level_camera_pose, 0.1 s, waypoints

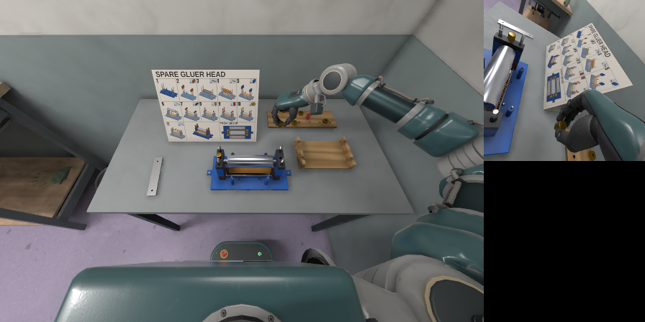R 147 449 430, -1 100 1, -89 -1 46, 9, tips 15 34 124, 23 59 125, 6 57 126, -10 43 56, -22 42 51. Base. Head 0 60. Camera 602, 0 86 50, 100 0 0
R537612358499600501411499546009t500500500i500500500m500500500r500500500l500500500 B500500500 E500500

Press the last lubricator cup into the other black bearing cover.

R534602335498600501410498543000t501515495i499493498m500492497l501499501 E496499
